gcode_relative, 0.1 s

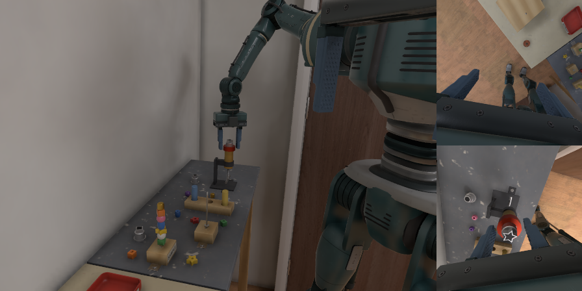R 203 -501 159, -1 1 -100, -98 17 2, 53. L 420 217 410, 0 0 -100, 0 -100 0, 110. Base. Camera 644 390 445, -39 -88 -28, -92 40 3

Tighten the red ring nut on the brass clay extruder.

T1 G91 G1 X-0.4 Y-0.7 Z0.1 A0.3 B-0.1 C12.6 S53.4
